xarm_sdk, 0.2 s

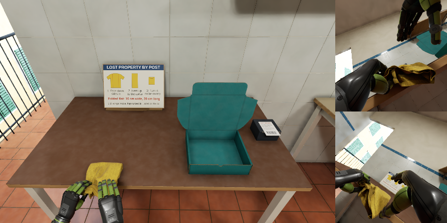R 465 -64 868, 77 35 -53, 49 22 85, 96, tips 15 -9 124, 21 103 125, 4 104 126, -13 104 122, -28 102 103. L 540 41 808, 89 -36 -27, -25 10 -96, 1, tips 17 -47 120, 16 -64 125, 4 -62 125, -13 -57 122, -28 -58 110. Base. Camera 86 -319 1572, 80 1 -60, 1 -100 -1
right.set_servo_cartesian([464.9, -64.3, 867.6, 122.3, -0.1, 114.5])
right.set_gripper_position(850)
right.move_thumb(14.7, -9.1, 123.7)
right.move_index(21.1, 103.0, 125.2)
right.move_middle(3.7, 104.2, 126.0)
right.move_ring(-12.8, 104.0, 121.7)
right.move_little(-27.9, 101.9, 103.5)
left.set_servo_cartesian([539.9, 41.2, 807.7, -105.8, -0.1, -112.2])
left.set_gripper_position(6)
left.move_thumb(16.9, -47.3, 119.8)
left.move_index(15.8, -63.8, 125.3)
left.move_middle(3.8, -62.2, 125.1)
left.move_ring(-13.1, -57.4, 122.1)
left.move_little(-27.9, -57.8, 109.6)
base.move(0.0, 0.0, 0.0)

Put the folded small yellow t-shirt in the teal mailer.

right.set_servo_cartesian([461.7, -61.1, 843.3, 116.1, -0.1, 113.0])
right.move_thumb(14.7, -12.0, 122.9)
right.move_index(21.1, 106.1, 124.3)
right.move_middle(3.7, 106.7, 125.8)
right.move_ring(-12.7, 106.7, 121.7)
right.move_little(-28.1, 103.9, 102.3)
left.set_servo_cartesian([540.1, 41.3, 807.0, -105.9, -0.3, -112.2])
left.set_gripper_position(0)
left.move_thumb(21.1, -75.0, 102.3)
left.move_index(20.2, -38.0, 114.3)
left.move_middle(4.7, -49.2, 119.2)
left.move_ring(-12.8, -56.5, 121.6)
left.move_little(-27.9, -57.7, 109.6)
base.move(-0.1, 0.0, 0.0)
